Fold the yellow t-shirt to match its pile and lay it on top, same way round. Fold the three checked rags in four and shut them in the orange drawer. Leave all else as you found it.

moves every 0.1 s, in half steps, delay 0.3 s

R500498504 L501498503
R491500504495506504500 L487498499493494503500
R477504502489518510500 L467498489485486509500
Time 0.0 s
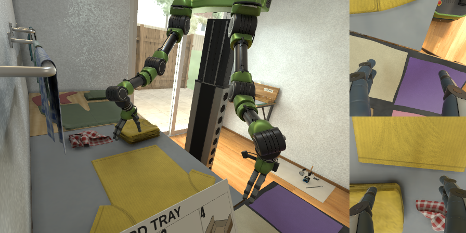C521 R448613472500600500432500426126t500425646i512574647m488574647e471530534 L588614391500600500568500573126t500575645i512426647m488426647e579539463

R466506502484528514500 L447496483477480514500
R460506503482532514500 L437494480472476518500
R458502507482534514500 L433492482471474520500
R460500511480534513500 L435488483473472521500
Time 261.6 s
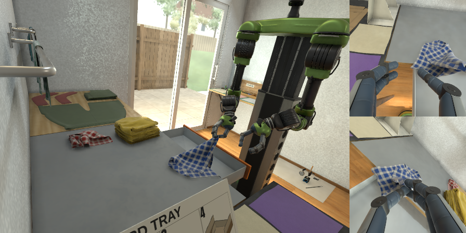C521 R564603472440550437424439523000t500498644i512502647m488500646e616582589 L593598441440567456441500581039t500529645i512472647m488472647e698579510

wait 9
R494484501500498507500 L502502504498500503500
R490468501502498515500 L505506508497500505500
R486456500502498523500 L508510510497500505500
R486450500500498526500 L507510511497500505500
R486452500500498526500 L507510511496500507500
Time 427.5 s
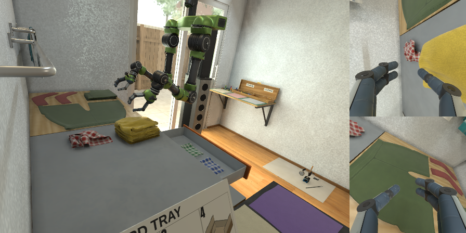C521 R392588614427557462433453557032t500475646i512524647m488524647e485583689 L443588512420550466546587520040t500529645i512472646m488472647e531582585

B549507486
B554508484
B557509483
B557508483
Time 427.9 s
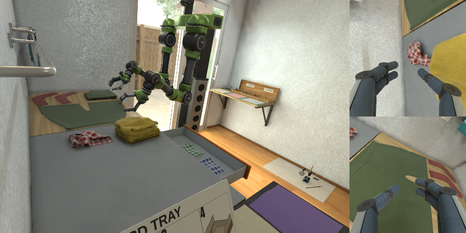C521 R377588609426557464435453559032t500475646i512524647m488524647e473583681 L425588504419550469547587518040t500529645i512472646m488472647e515582575

B555508484
B550508485
B544507487
B535505490
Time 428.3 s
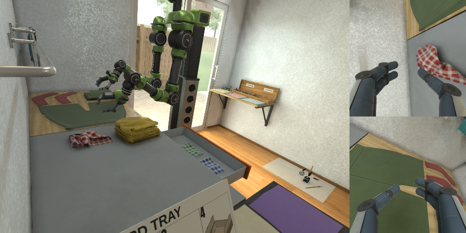C521 R355588601425557468437453562032t500475646i512524647m488524647e455583669 L398589495418550473548586516040t500529645i512472646m488472647e492582562

B524503493
B512502496
hold
hold
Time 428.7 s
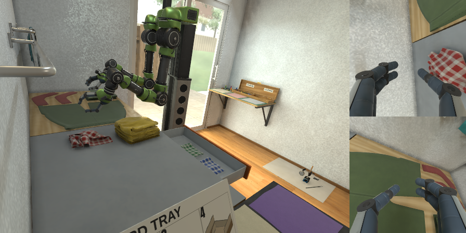C521 R341589597424558470439453564032t500475646i512524647m488524647e444583662 L381589490417550475548586515040t500529645i512472646m488472647e477582554

hold
hold
hold
hold
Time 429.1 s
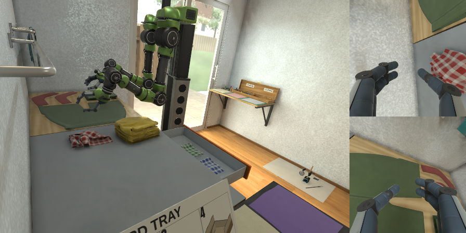C521 R342588598423557470440453564032t500475646i512524647m488524647e443583662 L381588490417550475548587514040t500529645i512472646m488472647e476582553

hold
hold
hold
hold
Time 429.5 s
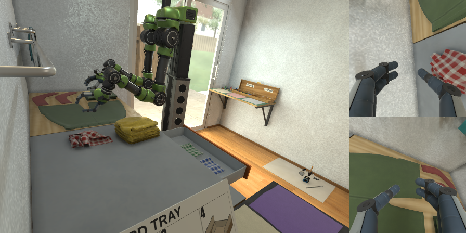C521 R340589597424557470440453564032t500475646i512524647m488524647e443583662 L380589490417550475548586514040t500529645i512472646m488472647e476582553

hold
L501500498500502500500
L501508484499514497500
L501518465500526496500
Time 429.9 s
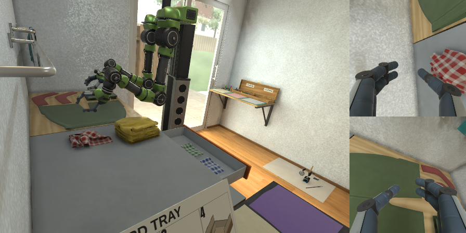C521 R341588598424557470440453564032t500475646i512524647m488524647e443583662 L380588490417550475548587514040t500529645i512472646m488472647e476582553

L500524451499536494500
L501528446499540494500
L501528446499540494500
L501528446500540493500
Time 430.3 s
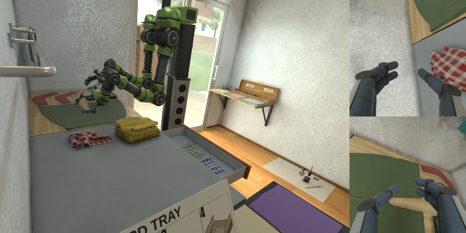C521 R341588598424557470440453564032t500475646i512524647m488524647e443583662 L380591485416552485551586508040t500529645i512472646m488472647e473582549

L500526448498540492500
L498526447498540492500
L498526447498540492500
L498526447500540493500
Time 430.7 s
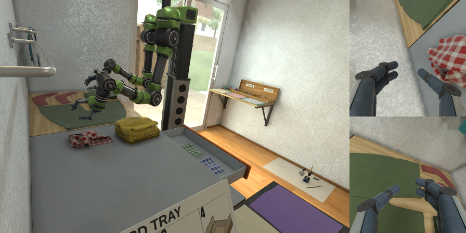C521 R341588598424557470440453564032t500475646i512524647m488524647e443583662 L380596477417555505555584495040t500529645i512472646m488472647e467579539

L501526446500540493500
L500526448497540493500
L498526447497540493500
L498524451497538493500
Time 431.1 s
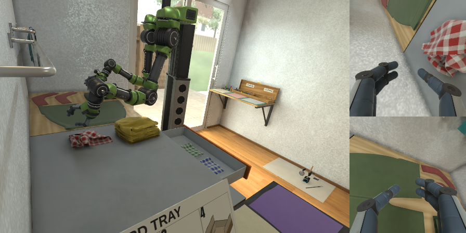C521 R341588598424557470440453564032t500475646i512524647m488524647e443583662 L379601468422558525555581482040t500529645i512472646m488472647e460574527

L498516466499528494500
L502508482
hold
hold
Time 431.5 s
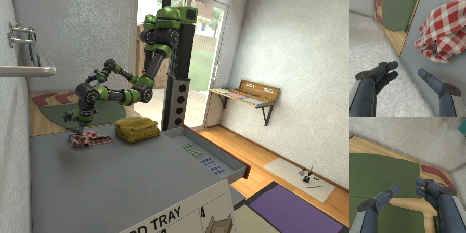C521 R341588597424557470440453564032t500475646i512524647m488524647e443583662 L379605460432561540552579469040t500529645i512472646m488472647e454567515

hold
hold
hold
hold
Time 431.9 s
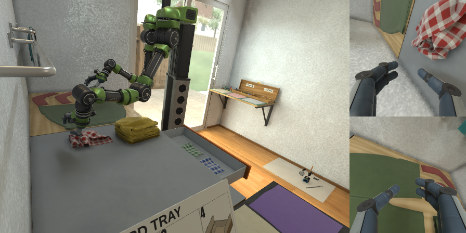C521 R341588598424557470440453564032t500475646i512524647m488524647e443583662 L379606459433561542552579468040t500529645i512472646m488472647e454566514

L500496504
hold
hold
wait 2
R501504503 L501502503
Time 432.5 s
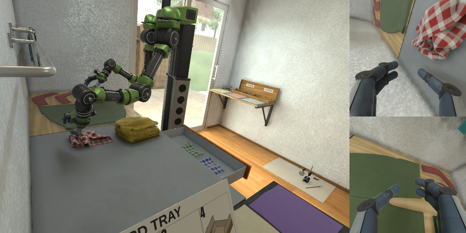C521 R341588597424557470440453564032t500475646i512524647m488524647e443583662 L379606459433561541552579468040t500529645i512472646m488472647e454566514

R501516503e498518499 L501516503e498518499
R502534504e498536499 L501534503e498536499
R503550502e498552499 L501548503e498550499
R502554501e498556499 L501552503e498554499
R502546501e497550498 L502544501e498550499
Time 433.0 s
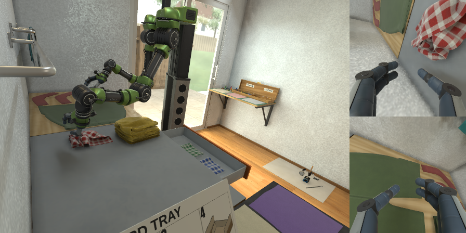C521 R341591598424557470440453564032t500475646i512524647m488524647e443585662 L379608459433561541552579468040t500529645i512472646m488472647e454569514

R501530503e497534498 L502530501e498534499
hold
hold
hold
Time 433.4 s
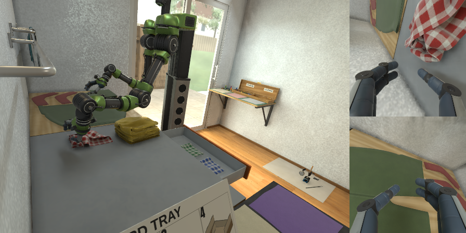C521 R341599597424557470440453564032t500475646i512524647m488524647e443593662 L379617459433561541552579468040t500529645i512472646m488472647e454577514

L497500505498510499500t500498500i500501500m500502500
L491500506497520498500t500495500i500505500m500505500
L487500509495528497500
L486502510495530497500t500498500i500502500m500502500
L485502509495532497500t500490497i500507498m500507498
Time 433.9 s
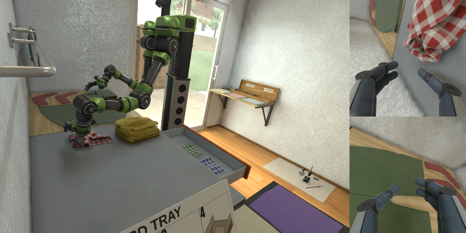C521 R341599598424557470440453564032t500475646i512524647m488524647e443594662 L378617459434562543552579466039t500529645i512472646m488473647e453577513

L485502509496532495500t500497499i500502499m500502499
L486500508495532497500t500492498i500506499m500506499
L487502509495530497500t500504501i500498501m500498501
L486502510495530497500m500497501
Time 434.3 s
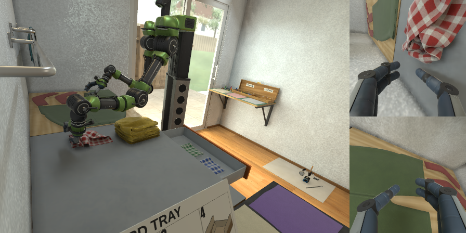C521 R341600598424557470440453564032t500475646i512524647m488524647e443594662 L376618461444564552546577455026t500521644i512478646m488479646e448573510

L485500509495532497500t500505502
L485500509496532495500
L485500509495532497500
L485502512495530497500
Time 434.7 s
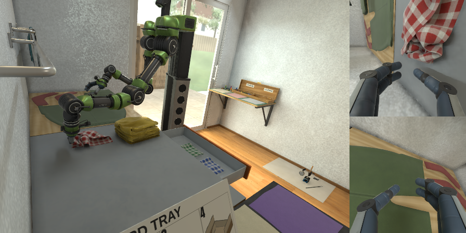C521 R341600598424557470440453564032t500475646i512524647m488524647e443594662 L374619462455566560539575446027t500523645i512478646m488478646e443568507

L486502510495530497500
L488508516497530498500
L489514521497530498500
L491518525496528500500
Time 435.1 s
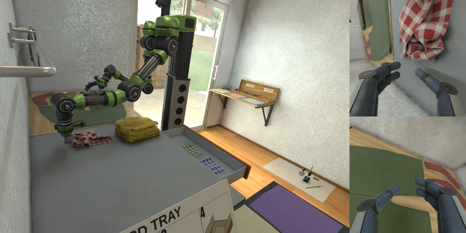C521 R341600598424557470440453564032t500475646i512524647m488524647e443594662 L372619463468569565529573438029t500524646i512477646m488477646e438563505

L493520526494528499500
L491520525494528499500
L491520525496528500500
L491520525496528500500
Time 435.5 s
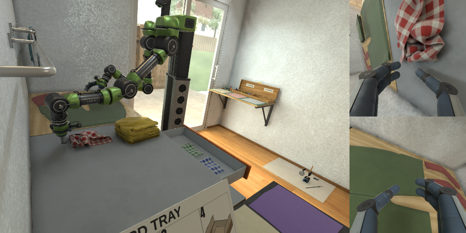C521 R341600598424557470440453564032t500475646i512524647m488524647e443594662 L370622466481570568519571432029t500524646i512477646m488477646e434561505

L493520526496526500500
L496514518496518500500
L497506512497510501500
hold
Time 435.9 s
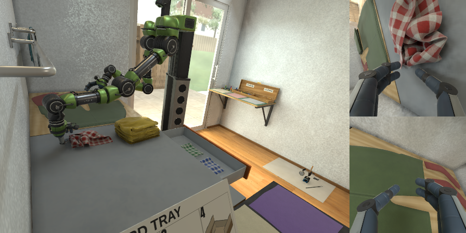C521 R341600598424557470440453564032t500475646i512524647m488524647e443594662 L368626470493572569508569428029t500524646i512477646m488477646e431559506

hold
hold
L504498509
L504498517
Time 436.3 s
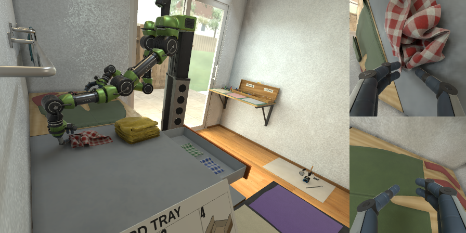C521 R341600598424557470440453564032t500475646i512524647m488524647e443594662 L368627472497573568503568427029t500524646i512477646m488477646e430559507

L504500524
L505500527
L505500527
L505502527
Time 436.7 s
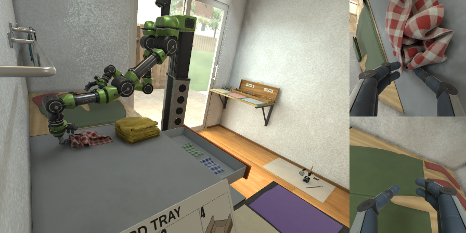C521 R341600598424557470440453564032t500475646i512524647m488524647e443594662 L368628474497573568503568427029t500524646i512477646m488477646e431561509

L504500524
L504500524
hold
L503500511
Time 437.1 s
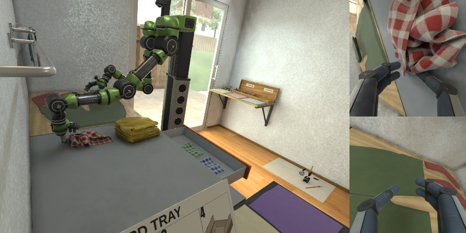C521 R341600598424557470440453564032t500475646i512524647m488524647e443594662 L369628478497573568503568427029t500524646i512477646m488477646e433565512

hold
hold
hold
Lt500495499i500503500m500503500
